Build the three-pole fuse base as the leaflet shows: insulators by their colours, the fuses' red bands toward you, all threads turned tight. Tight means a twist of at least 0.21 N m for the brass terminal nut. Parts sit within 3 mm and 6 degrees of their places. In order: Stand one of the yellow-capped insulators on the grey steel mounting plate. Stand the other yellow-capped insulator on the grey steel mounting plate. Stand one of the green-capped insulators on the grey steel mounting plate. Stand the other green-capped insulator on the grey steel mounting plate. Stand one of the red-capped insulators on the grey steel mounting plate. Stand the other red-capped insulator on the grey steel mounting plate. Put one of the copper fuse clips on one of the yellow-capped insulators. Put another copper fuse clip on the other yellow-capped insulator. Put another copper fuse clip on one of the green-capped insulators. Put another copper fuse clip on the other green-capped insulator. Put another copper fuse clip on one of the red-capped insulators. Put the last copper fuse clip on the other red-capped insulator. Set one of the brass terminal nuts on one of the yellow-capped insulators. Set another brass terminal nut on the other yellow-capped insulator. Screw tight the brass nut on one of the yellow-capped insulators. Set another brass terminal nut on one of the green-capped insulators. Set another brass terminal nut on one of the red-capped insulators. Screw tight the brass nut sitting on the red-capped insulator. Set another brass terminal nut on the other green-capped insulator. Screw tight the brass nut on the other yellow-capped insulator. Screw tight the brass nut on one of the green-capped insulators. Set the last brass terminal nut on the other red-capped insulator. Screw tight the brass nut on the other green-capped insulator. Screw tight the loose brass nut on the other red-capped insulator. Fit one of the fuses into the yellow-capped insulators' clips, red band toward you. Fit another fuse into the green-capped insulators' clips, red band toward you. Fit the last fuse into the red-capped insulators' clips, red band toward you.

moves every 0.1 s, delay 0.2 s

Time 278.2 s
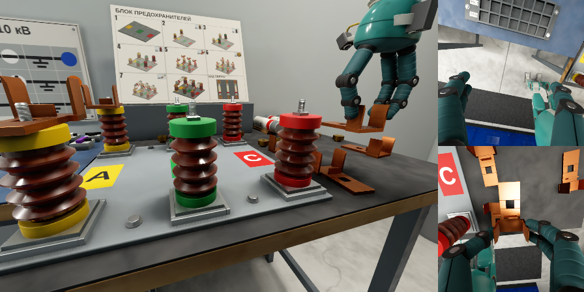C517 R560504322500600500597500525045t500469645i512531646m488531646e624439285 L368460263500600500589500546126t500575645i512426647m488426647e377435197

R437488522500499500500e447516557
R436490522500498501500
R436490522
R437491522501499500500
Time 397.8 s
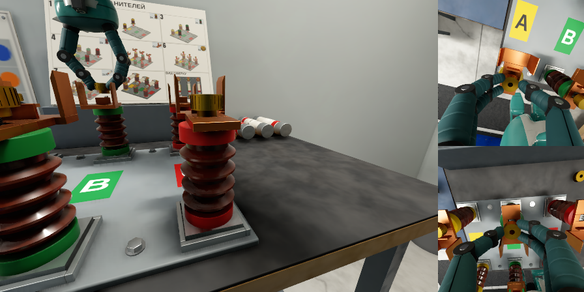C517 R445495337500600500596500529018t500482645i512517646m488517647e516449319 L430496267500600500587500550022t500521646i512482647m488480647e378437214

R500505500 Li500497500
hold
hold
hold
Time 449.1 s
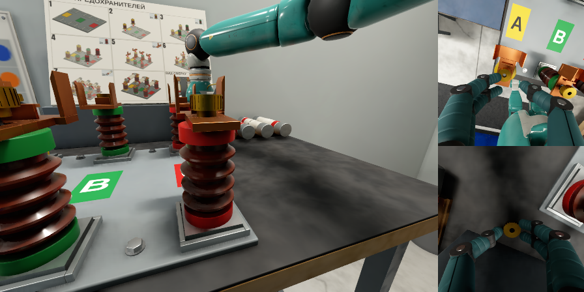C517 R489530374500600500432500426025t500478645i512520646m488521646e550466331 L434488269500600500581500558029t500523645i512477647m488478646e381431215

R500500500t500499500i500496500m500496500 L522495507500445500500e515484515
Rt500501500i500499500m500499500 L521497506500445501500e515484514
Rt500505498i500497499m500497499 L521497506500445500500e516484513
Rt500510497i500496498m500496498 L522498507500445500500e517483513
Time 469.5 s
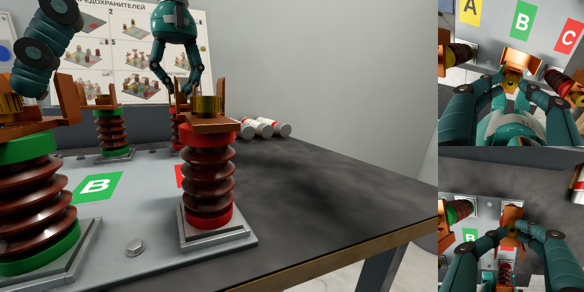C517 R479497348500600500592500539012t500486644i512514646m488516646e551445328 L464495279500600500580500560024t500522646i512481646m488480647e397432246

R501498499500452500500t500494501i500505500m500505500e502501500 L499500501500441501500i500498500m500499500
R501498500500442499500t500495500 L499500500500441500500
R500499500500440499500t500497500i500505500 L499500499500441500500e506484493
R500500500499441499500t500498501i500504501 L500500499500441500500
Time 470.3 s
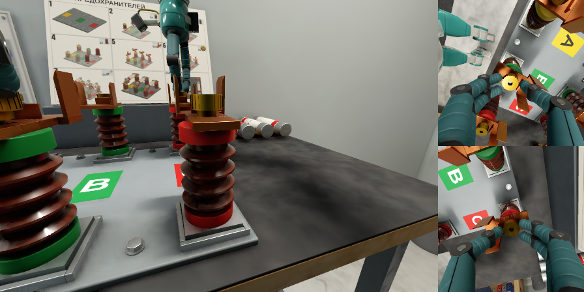C517 R480496348500600500482500598024t500479646i512520647m488521646e551447329 L464495279500600500425499566028t500523646i512478646m488478647e402419241

R499501500500495500500t500503499i500498499m500498499 L500505500500446500500t500495500e511486496
R500501500500525501500t500506497i500496498m500496498 L500503500500468501500t500499500i500505500m500504500
R500501500500548501500t500508497e501494499 L500501500500495500500t500496499i500501500m500503499
R499500500500558500500t500509497i500495498m500494498 L500501500500526500500t500493497i500503499m500506498
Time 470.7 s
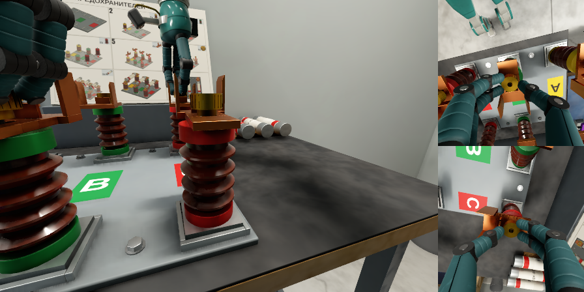C517 R480497348500600500452500588019t500481646i512516647m488518647e551449329 L464496279500600500400500491021t500520646i512482647m488481647e406413239

R499500501500559500500t500507498i500496499m500496499 L499501500500548500500t500490496i500503498m500507497
R499500501501559501500 L500500501500557499500t500492497m500506498
R499501501501559501500t500504499 L501500501499558499500e491515506
R500501501500559500500 L501500501500559500500
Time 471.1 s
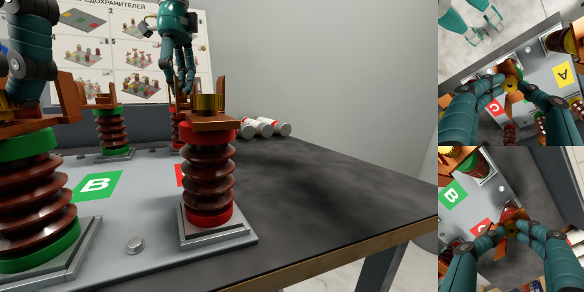C517 R480497348500600500535500594017t500483645i512516646m488517646e551447329 L464496279500600501407499536019t500519645i512483646m488482647e404415240

R500500501500555500500t500503499i500498499m500497499e499494499 L501500501500559500500m500507497
R500500500500533500500t500501500i500499500m500499500 L501500500500559499500t500491497i500503499m500508497
R500499500500505500500t500499500i500501500m500501500 L502500500500559499500i500504499m500509497
R500499500500475500500t500497500i500503500m500503500 L501500500500560500500t500494498i500502500m500506498e495514505
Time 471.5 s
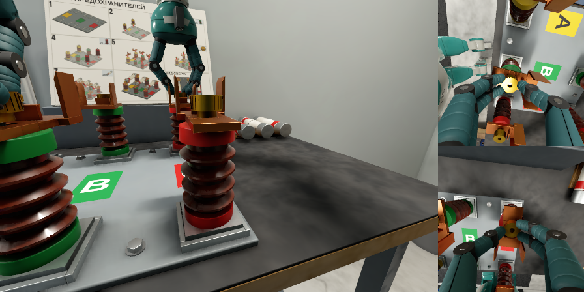C517 R480497348500600500592500539017t500483645i512516646m488517646e551445328 L464497279500600500469499595019t500519645i512483646m488482647e401422242

R500497499500452500500t500496500i500504500m500504500 L501500499500559500500t500493498i500503500m500507498
R501497499500443500500i500504500m500504500e501501500 L501500499499559499500t500492497i500504499m500508497e495513504
R501498500500441499500t500497500i500504500m500502500 L501500499499559499500t500490497m500509497
R501500500500441499500t500498500 L501500499500559500500t500492497i500503499m500508497
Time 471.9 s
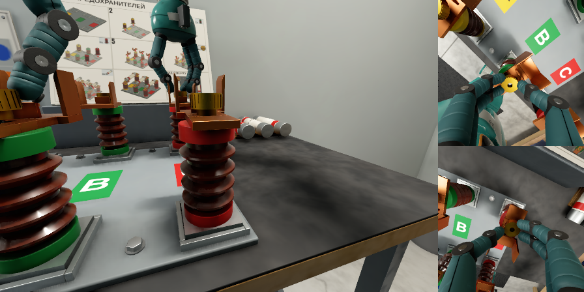C517 R479496348500600500566500575022t500480645i512518646m488520646e551445329 L464496279500600501554499584019t500519645i512483646m488482647e398428245

R500501500499441499500t500503501i500497501m500497501 L501500499500554500500t500493498i500502499m500506498e498511505
R501502500499440499500i500497501 L500499499500533500500t500498500i500501500m500502500
R501504500500445500500t500504500m500496500 L499498499500505500500t500501500i500499500m500499500
R500504499500468500500m500498500 L499497500500475500500t500502500i500498500m500498500
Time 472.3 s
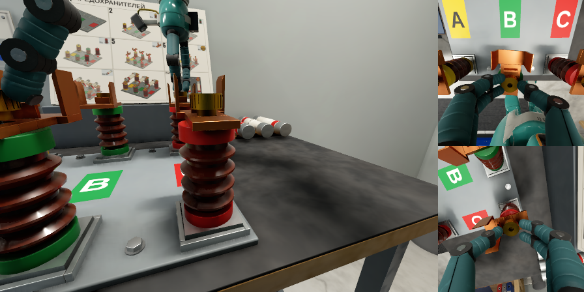C517 R480496348500600500483500598024t500479646i512520646m488520646e551447329 L465496279500600500598500519019t500519645i512483646m488482647e397434247

R500502500500495500500t500504498i500498499m500498499 L500496500500452500500t500503499i500496500m500496500e504486495
R499501500500525500500t500506498i500496499m500497499 L500497501500443500500e505483494
R499501500500548501500t500506498m500496499 L500499501500441500500
R499501500500558501500t500507498i500496499m500495499 L499500501500441501500i500498500
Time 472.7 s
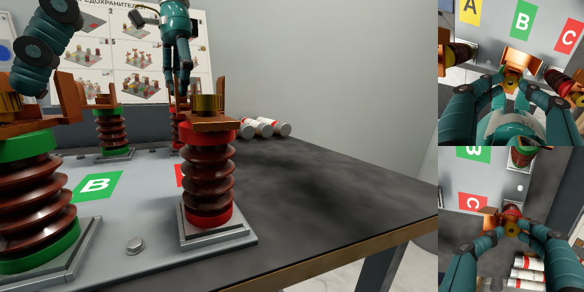C517 R480497348500600500452500588019t500481645i512518646m488518646e552449329 L465495279501600500580499560024t500521645i512480646m488479647e397431246

R499500501500559500500e500493498 L499500500500441501500t500501500e505485494
R499500501500559500500 L499500500500441500500
R499500501501559501500 L499500500500441500500
R499501501501560501500 L499500500500441501500e506485494
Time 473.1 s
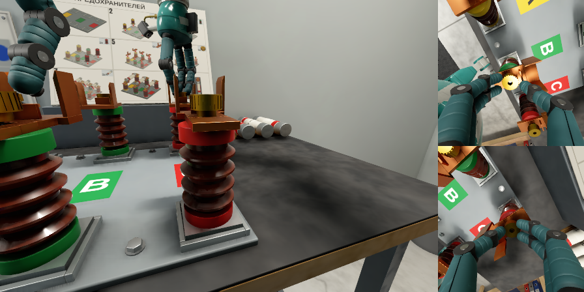C517 R480497348500600500535500594017t500483645i512517646m488517646e551447329 L464495279500600501504499600028t500523645i512478646m488478647e399425244

R500501501500555500500t500504499i500497499m500496499 L500500500500441501500
R500500500500533500500t500501500i500499500m500499500 L500500499500441500500e509484494
R500499500500505500500t500499500i500501500m500501500 L499501499500441500500t500497500i500503500m500506499
R500498500500475500500t500498500i500503500m500502500 L500503500500441501500t500496500i500504500
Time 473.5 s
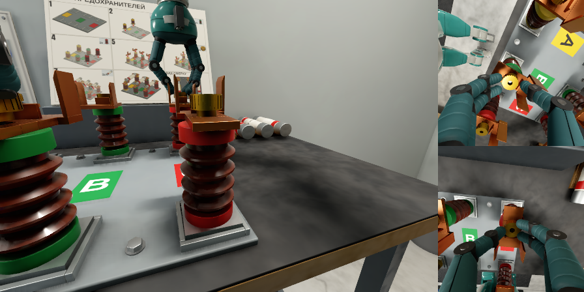C517 R479497348500600500592500539017t500483645i512516646m488518647e551445329 L464495279500600500425499566028t500523645i512478646m488478647e402419241

R500497500500453500500t500496500i500504500m500504500 L500505499500445500500m500506499e511487496
R501497500500442499500t500496500i500504500m500504500 L500503500500468500500t500496500i500504500m500504500
R501499499500441499500t500496500i500503500 L500501500500495500500t500501500i500504500m500500501
R500500499499441500500i500502500e500502501 L500501500500525500500t500497499i500501500m500503499
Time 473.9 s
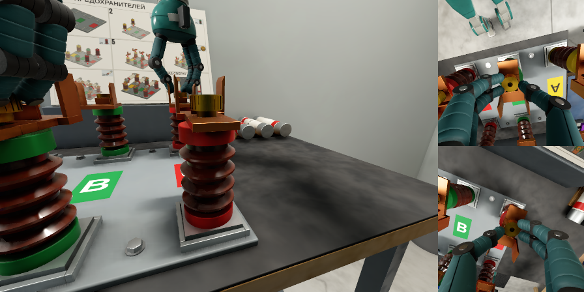C517 R479496348500600500566500575022t500480645i512519646m488520647e551445329 L464496278500600500400500491022t500520645i512481646m488482647e406412239

R500501500499441499500t500504500i500496500m500495500 L500501500500548500500t500493498i500503499m500505498
R501502501500440499500 L500500501500557499500
R501504500500445500500 L500500501500559499500t500493498i500504498m500505498e491514505
R500504500500467500500t500501500i500499500m500499500 L500500500500560500500
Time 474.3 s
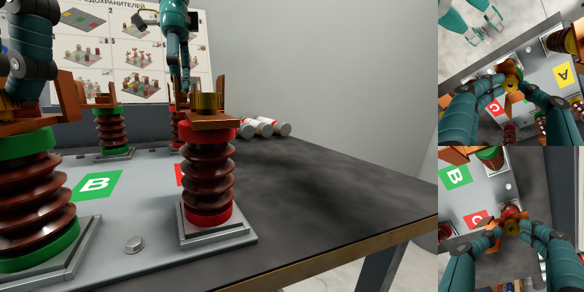C517 R480496348500600500483500599024t500479645i512520646m488520647e551446329 L464496279499600500407499536019t500519645i512482646m488483646e405415240

R500502500500491500500t500503499i500498499m500497499 L501500500500555500500i500504499m500507498
Rt500505498i500497499 L500500500500534499500
Rt500506498i500496499m500495498 L500500500500512499500t500494498i500504499
R500501500500501500500m500496499 Li500503499
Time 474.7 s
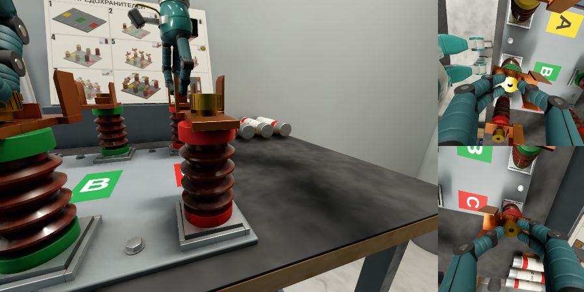C517 R480497348500600500446500584019t500481645i512517646m488517647e551448329 L464496279500600501462499593018t500518645i512483646m488483646e401421242

hold
R500501500500505500500 L500500500499504500500t500492498i500505499m500508498
R499501500500525500500 L500500500499525500500t500494498i500503499m500506498
R499501500500547500500 L501500500500547500500e497509504
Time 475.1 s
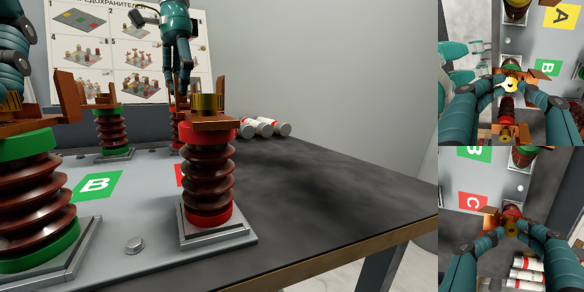C517 R480497348500600500447500585017t500482645i512516646m488517646e552448329 L464496279500600501467499594018t500518645i512483646m488483647e400422242

R499501500500557501500 L501500500500556500500
R499501500501560501500e500493499 L501500500500559500500
R499501501501560500500 L501500500500559499500e496513505
R499501501500559501500 L500500499500559499500
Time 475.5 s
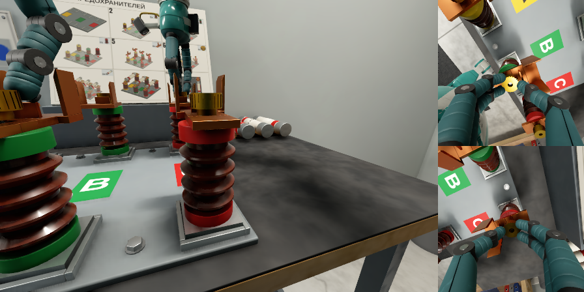C517 R480497348500600500513500599017t500482645i512516646m488517646e551448329 L464496279500600501534500594018t500518645i512483646m488483647e399426244

R499501501500560501500 L500500499500560500500
R500501500500555500500t500502500i500499500 L500500500499555500500t500496499i500503499m500505498e498512505
R500501500500532500500t500501500i500499500m500499500 L500500500499532500500t500499500i500501500m500501500
R500500500500505500500t500499500i500501500m500501500 L500499500500505500500t500501500i500499500m500499500
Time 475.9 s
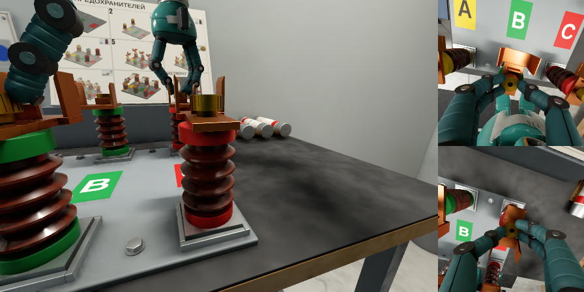C517 R479497348500600500585500552016t500483645i512515646m488517647e551445329 L465496279500600500594500533018t500518645i512483646m488483647e397433246

R500498500500475500500t500497500i500502500m500502500 L500497500500475500500t500502500i500498500m500498500
R500497499500453500500t500496500i500504500m500504500 L499495500500452500500t500503500i500496500m500497500
R501497499500443499500t500496500i500504500m500504500 L499496501500442501500t500503500m500497500e504482493
R501499500500441499500i500504500 L500499501500441501500i500497500m500496500e505482494
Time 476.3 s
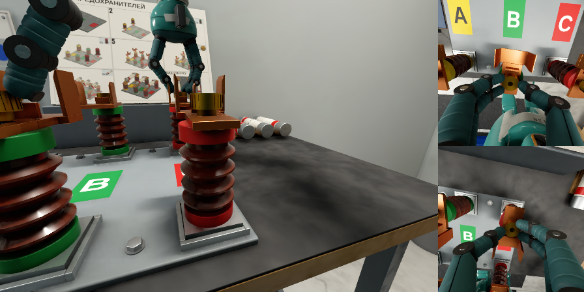C517 R479496348500600500580500559019t500482645i512516646m488519647e551445329 L465495279501600500591500541021t500520645i512482646m488482647e397433247

R500499500499441500500t500498500i500503500 L500500500500442500500
R501501500499440499500t500503501i500497501m500495500 L500501500500441500500t500501500
R501503500500441499500 L499500500500441501500i500499500e506485494
R500505500500445500500e501504501 L499500500500441501500
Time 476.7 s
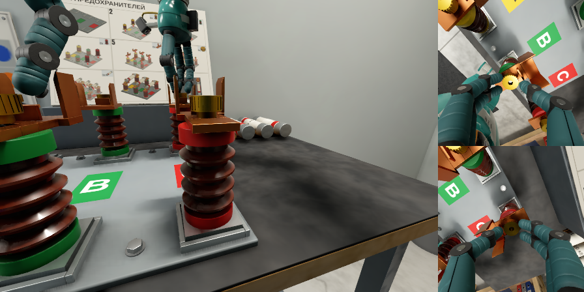C517 R480496348500600500505500600026t500478645i512521646m488522647e551447329 L464495279501600500526500596027t500523645i512479646m488478647e399427244

R500504500500467500500t500502500i500498500m500498500 L500500499500441501500
R500501500500495500500t500505498i500497499m500497499 L500500499500441500500
R500501500500525500500t500506497i500496498m500496498 L499500500500441500500e508485493
R499501500500548500500t500507497i500495498m500495498 L499500500500440501500t500496500i500503500m500505499
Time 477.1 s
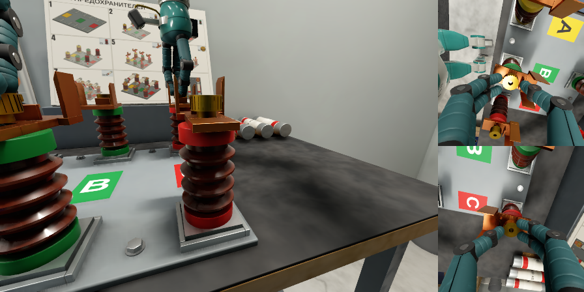C517 R480497348500600500447500585019t500481646i512517647m488517647e551448329 L464495279500600500442500581028t500523645i512478646m488478647e401420242

R499501500500558501500 L500503500500441501500t500495500i500504500m500506499
R499500500500559501500m500495499e500495499 L500505499500445500500i500504500m500506500
R499500500500559500500t500505499i500497499 L500504500500467500500t500496500i500504500m500504500
R499500501501559500500 L500502500500496500500t500499500i500499500m500501500
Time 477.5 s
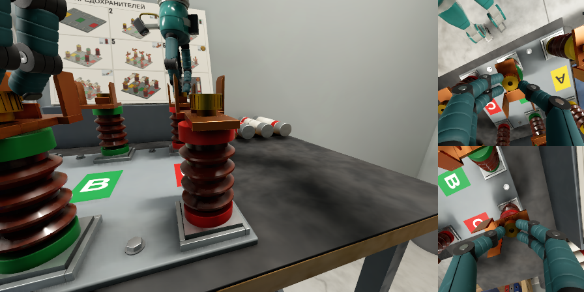C517 R480497348500600500514500599017t500482645i512516646m488517646e551448329 L464496279500600500400500507022t500520645i512480646m488481646e405414239

R500502501501559501500e500495500 L500501500500526500500t500496499i500502500m500503499
R500502501500555501500t500502500m500497500 L500501500500548500500t500493497i500504499m500505498
R500502500500533500500t500501500i500499500m500499500 L500501501500557499500t500490496i500507498m500507497e491514505
R500501500500505500500t500499500i500501500m500501500 L500500501500559499500i500505498
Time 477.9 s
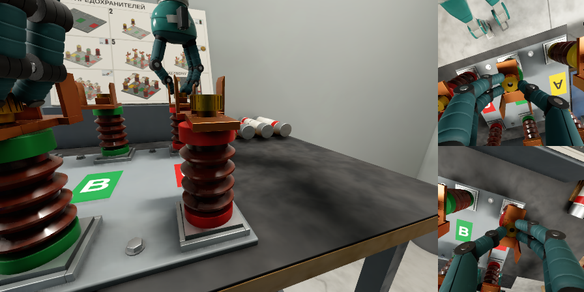C517 R479497348500600501585500553013t500485644i512515646m488516646e551445329 L464496279499600500401499515020t500519646i512482646m488482647e406413239

R500499499500475500500t500498500i500503500m500502500 L500500500500559500500t500490497i500506498m500508498
R500497500500452499500t500496500i500504500m500504500 L501500500500559500500t500494498i500503499m500506498
R500498500500442499500t500496500i500505500m500505500 L501500500500559499500t500493498i500504499m500507498e494515506
R501499499499441499500t500496500i500504500 L501501500499559499500t500492498m500508498
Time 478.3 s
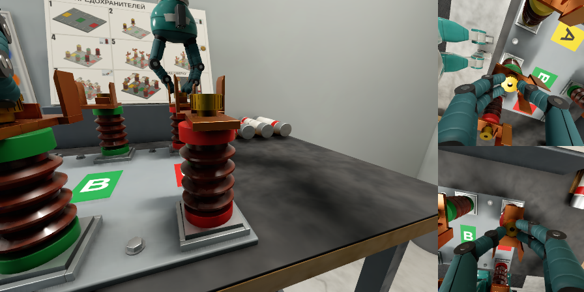C517 R479496348500600500581500559016t500483645i512516646m488517646e551445329 L464496279500600501449499586018t500518645i512484646m488482647e402420242

R501499499499441499500t500497500i500503500m500503500e501502500 L501501500500559500500t500491497i500505498m500509497e496513506
R501501500500441500500t500503501i500497501m500496500 L501501500500559500500t500492497m500508497
R501503501500441500500t500503501 L501501499499559499500t500491497m500509497
R501505501500445499500 L500500499499559499500t500492497m500508497e497513505
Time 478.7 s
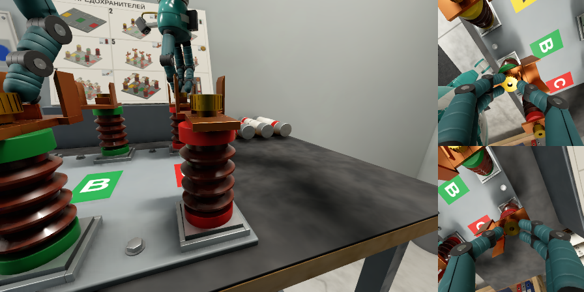C517 R480496347500600500505500600025t500479645i512521646m488521646e551447329 L464496279500600501534499594018t500518645i512483646m488482647e399426244

R500504500500467499500t500501500i500499500m500499500 L500500499500560500500t500493498i500503499m500507498
R500502500500495500500t500504498i500497498m500498499 L500500499500555500500t500494498m500506498
R499501500500525500500t500506498m500498499 L500500499500532500500t500498500i500501500m500502500
R499501500500548501500t500506498i500496499m500496499 L500499500500505500500t500501500i500499500m500499500
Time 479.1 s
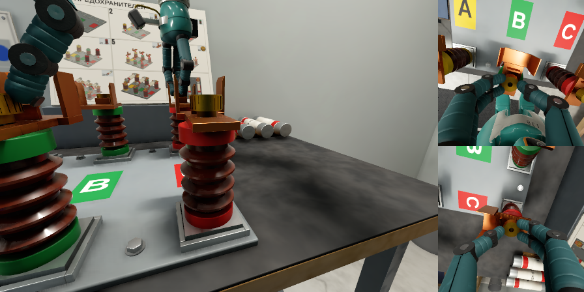C517 R480497348500600500447500585019t500481646i512517647m488517646e551449330 L465497279500600500594500533018t500518645i512483646m488482647e397432246

R499500500500557501500e500494499 L499497500500475500500t500502500i500498500m500498500e501490495
R499500500500559501500 L499495500500452500500t500503500i500497500m500497500
R499501500500560500500 L500496501500443500500i500497500m500497500
R499501501500559500500 L500499501500442500500t500502500m500497500e505484494
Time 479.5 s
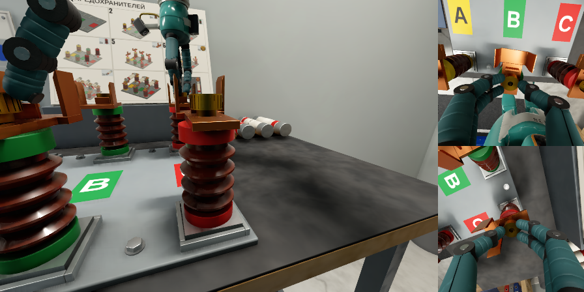C517 R480497348500600500513500599017t500482645i512516646m488517646e551447329 L464495279500600500591500541021t500520646i512482646m488481647e397432246

R499501501501559501500 L499500501500441501500t500502500i500498501
R500501501501555501500t500503499i500498499m500497499 L499499500500441501500
R500501501500533500500t500501500i500499500m500499500 L500500500500441500500i500498501
R500500500500505500500t500499500i500501500m500501500 L500500500500441500500t500501500i500499500e507485494
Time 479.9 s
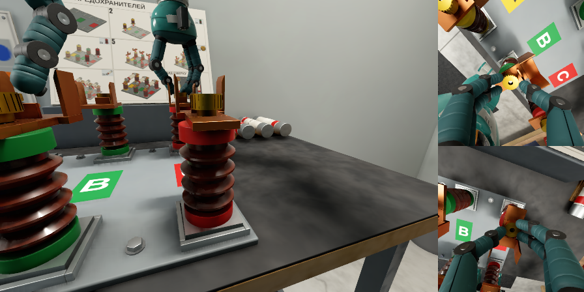C517 R479497348500600501585500552016t500484645i512516646m488517646e551446329 L464495279500600500526500597027t500522646i512479646m488478647e399426244

R500498499500475500500t500497500i500503500m500502500e499498499 L499500500500441501500
R501496499500452499500t500496500i500504500m500503500 L499500500500441501500
R500497500500442499500t500495500i500504500m500504500 L500500500500441500500
R500500500499441499500i500504500 L500501499500441500500t500495500i500505500m500505500
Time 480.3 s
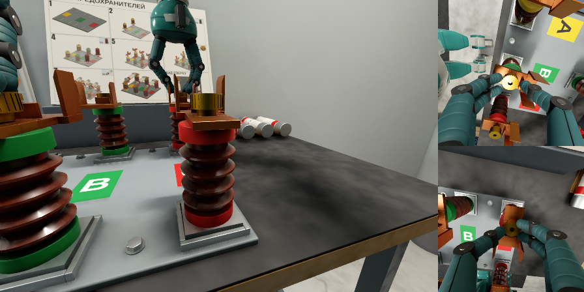C517 R479496348500600500581500559019t500482645i512517646m488518646e551445329 L464495279500600501442499581028t500524646i512478647m488478647e402419241

R500500500499441500500t500497500i500503500m500503500 L499503499500441501500m500506500e511484494
R501501500500441500500t500503500i500496500m500496500 L500506499500446501500t500495500i500505500
R502503500500441499500e501504501 L500504500500468500500t500498499i500502499m500502499
R501505500500445499500 L500501500500495500500t500496498i500503498m500504498
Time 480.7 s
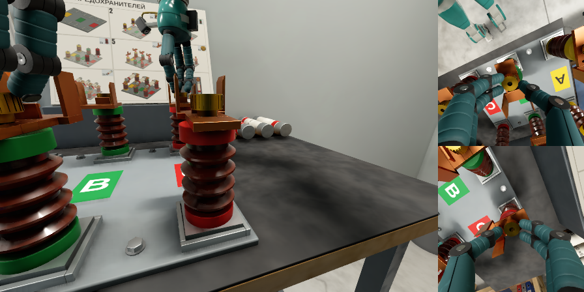C517 R480496348499600500505500600027t500477645i512521646m488522646e551447329 L464496278499600500400499507021t500520646i512481647m488481647e405413239

R500504500500467500500t500504500i500496500m500496500 L499501501500525500500t500492497i500505498m500507497
R500501500500495500500t500502500i500499500m500498500 L500500501500548499500t500490497i500506498m500508497
R499500500500525500500t500504499i500497499m500497499 L500500501500557499500t500491497e490514505
R499501500500548500500 L500500501500559499500
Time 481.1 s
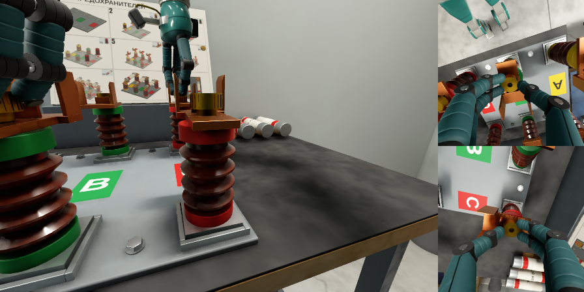C517 R480497348499600500447499585019t500481645i512517647m488517647e552449330 L464496278499600500401499515019t500519645i512483646m488482646e406413239

R499501500500558501500t500505498i500496498m500495498 L501500501500559500500t500495498i500503499m500506498
R499501501500559501500i500497499m500496499e500494499 L501500501500559500500e493514506
R499501501500559501500 L501501500500559499500t500494498i500504499
R499501500500559500500 L501501500500559499500t500493498m500507498
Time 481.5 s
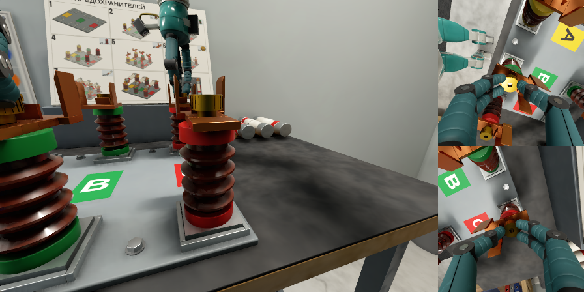C517 R480497348500600500514500599017t500482645i512515646m488516646e551448329 L464496279500600501449499586018t500518645i512484646m488482646e402420242

R500501500500559500500m500495499 L501501500500559500500t500494498m500506498e496513506
R500501500500555501500t500503499i500498500m500496499 L501501500499559500500t500493498m500507498
R500500500500533501500t500501500i500499500m500499500 L501501499499560500500t500492498i500505499m500508498
R500500500500505500500t500499500i500501500m500501500 L501501499500559499500e497513505
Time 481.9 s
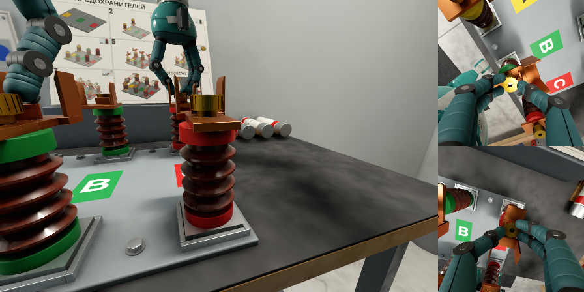C517 R480497348500600500585500553016t500483644i512515646m488517647e551446329 L464496279500600501534499594018t500518645i512484646m488482646e399426244

R500498499500475499500t500497500i500502500m500502500 L501500499500559499500t500491497
R500496499500456499500t500496500i500504500m500504500 L500501499500555500500
R500497500500467500500 L500501499500534500500
Rt500497500i500504500m500504500 L500501499499512500500
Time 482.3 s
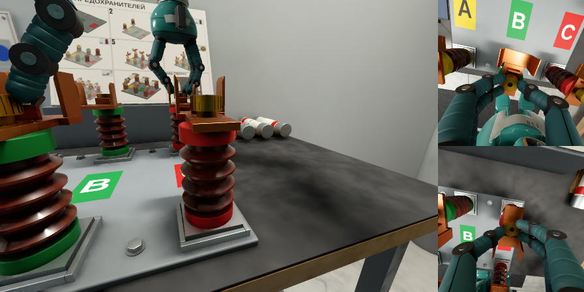C517 R480497348500600500581500559019t500481645i512516646m488518647e551446329 L465496279501600500594499533018t500518645i512484646m488482647e397432246

R500499500500498500500t500498501i500504501
Rt500498501 L500501499500500500500
R500500500
R500500500500497500500i500501500 Lt500494498i500504499m500506498
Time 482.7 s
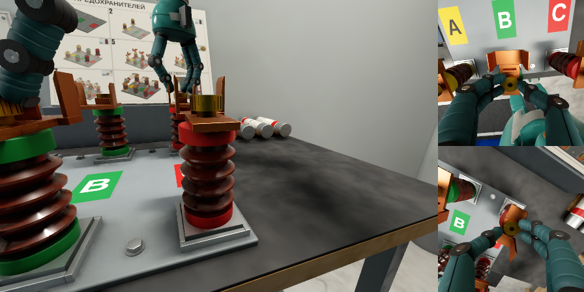C517 R479496348500600500567500574026t500478645i512521646m488522647e551446329 L465497279501600500599499514018t500518645i512484646m488482647e397434247

R500500500500476500500e500499500 L500500499500498500500t500498499i500501499m500502499
R501500500500453499500 L500499499500492500500t500501500i500499500m500499500
R501500499500443499500 L500497499500472500500t500502500i500498500m500498500e503489496
R501501499499441499500t500504500i500496500m500496500 L500495500500452501500t500503500i500496500m500497500
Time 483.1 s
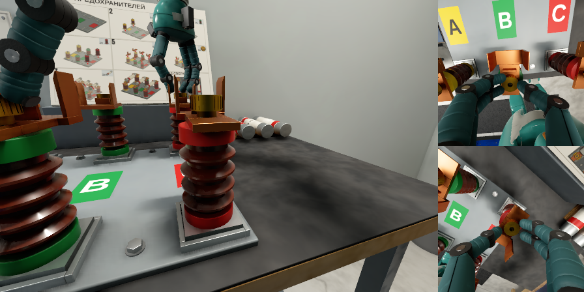C517 R479496348500600500547500588028t500477646i512522647m488522647e551446329 L465496279501600500599499516019t500519645i512484646m488481647e397434247

R501503500499441500500t500505500i500495500m500495500 L499496501500444501500t500503500m500496500
R500505501500446500500t500505500i500495500m500495500 L499499501500442500500t500503500i500496500m500497500e504486494
R500504500500468500500t500504500i500495500m500495500 L499500501500441500500
R500501500500495500500t500503499i500498499m500498499 L500500500500441500500
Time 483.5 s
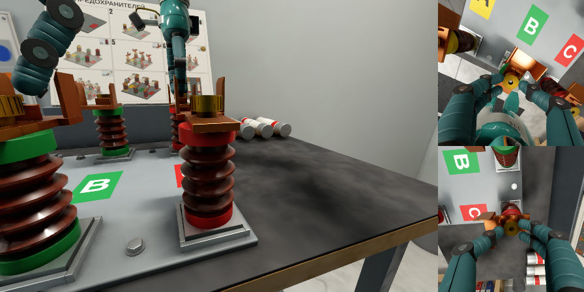C517 R480497348500600500462500592021t500480646i512519647m488519647e551448329 L464495279500600500565500576025t500522645i512480646m488478647e398429245

R500501500500525500500t500505498i500497499m500497499 L500500500500441501500t500501500e506484494
R499501500500548500500e499495499 L499500500500441501500i500499500
R499501500500557500500t500506498i500497499m500496499 L500499500500441500500
R499501501501559501500 L500500500500441500500
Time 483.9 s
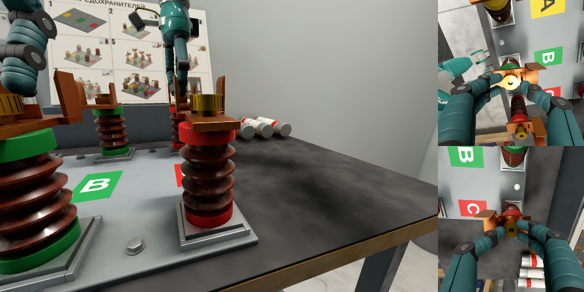C517 R480497348500600500470500595017t500482645i512516646m488517646e552449330 L464495279500600500482500598028t500523645i512478646m488477647e400423243

R499502501501559501500i500497499m500496499 L499501500500442501500e509486494
R500502501500560500500e499495499 L499501500500441501500t500496500i500503500m500504500
R500501501500560500500 L499503499500441500500i500504500m500505500
R499502501500555501500t500503499m500497499 L500505499500446500500t500496500m500505500
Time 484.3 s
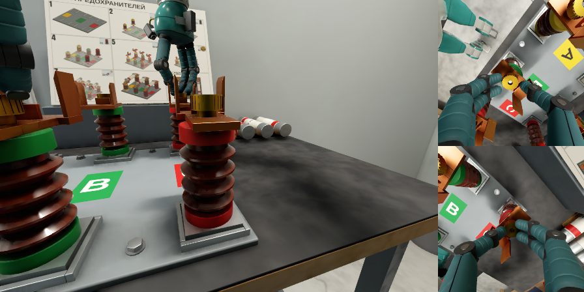C517 R479497348500600500555500584015t500484645i512515646m488516646e551447329 L464495279499600500412499548029t500523645i512478646m488477647e403416240

R500502500500533501500t500499500i500499500m500499500 L500504500500467500500t500496500i500504500m500505500
R500501500500505500500t500498500i500501500m500501500 L500501501500495500500t500501500i500504500m500501500
R500499499500475499500t500496500i500503500m500503500 L500501501500526500500t500497499i500501500m500503499
R500497499500451499500t500495500i500505500m500505500e500499500 L500501501500548500500t500493498i500503499m500505498e492512505
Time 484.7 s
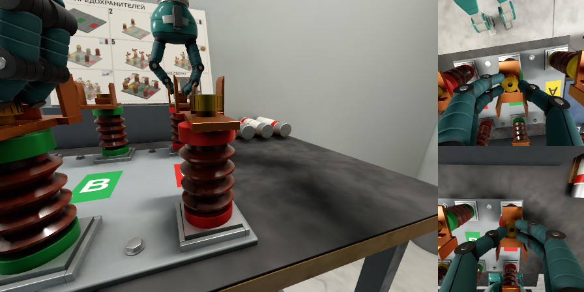C517 R479497348499600500593500536013t500485644i512514646m488516646e551446329 L464496278500600500401500489021t500520646i512482646m488481647e407411238

R500497500500441499500t500495500i500505500m500505500 L500500501500557500500t500489496i500505497m500507497
R501498500499441500500t500496501i500505501 L500500500500559499500t500491497i500507497m500506498
R501499500499441500500t500497501m500503500 L500500500500559499500t500491497i500508498m500507498e491514505
R501500500500440499500t500502502i500497501m500497501 L501500500500560500500i500506498
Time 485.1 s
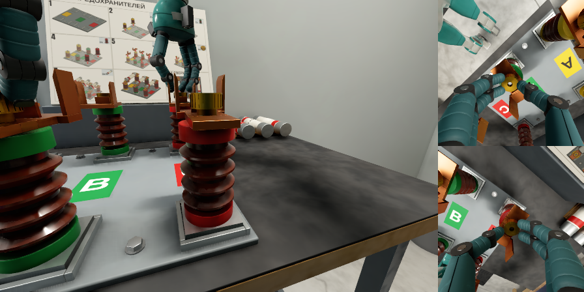C517 R479496348500600500547500588023t500480644i512519646m488520646e551445329 L464496279500600501417499555018t500518645i512483646m488483646e404416240

R501503500500440499500t500503501 L501501500500560500500i500505499m500508498
R500507500499445499500t500504500i500495500 L500501500499559499500t500496499i500502500m500505499e495515506
R500504500500468500500t500502500i500499500m500499500 L500501500499559499500t500497499i500501500m500503499
R500501500500495500500t500505499i500497499m500497499 L501501499500559500500
